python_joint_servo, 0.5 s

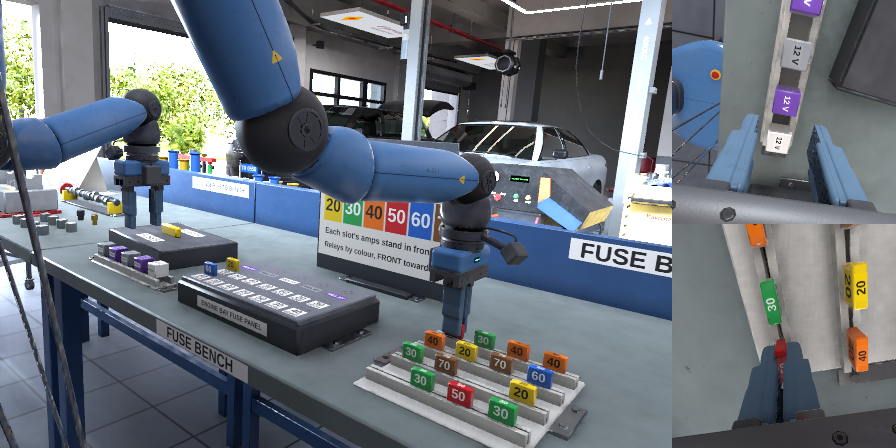R joints 11 22 65 0 -86 -103, 554 -306 900, 0 0 -100, -100 -3 0, 8. L joints 17 -8 117 0 -109 -106, 365 305 984, 0 0 -100, 100 3 0, 44. Torso joints 840. Base. Camera -115 -655 1176, 73 66 -18, 68 -73 5
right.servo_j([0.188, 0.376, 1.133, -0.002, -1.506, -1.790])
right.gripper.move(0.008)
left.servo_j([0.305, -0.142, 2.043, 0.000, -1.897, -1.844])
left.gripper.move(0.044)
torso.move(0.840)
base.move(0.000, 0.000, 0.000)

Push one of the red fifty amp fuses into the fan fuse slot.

right.servo_j([0.103, 0.303, 1.441, -0.002, -1.741, -1.705])
right.gripper.move(0.000)
left.servo_j([0.307, -0.142, 2.043, 0.000, -1.897, -1.845])
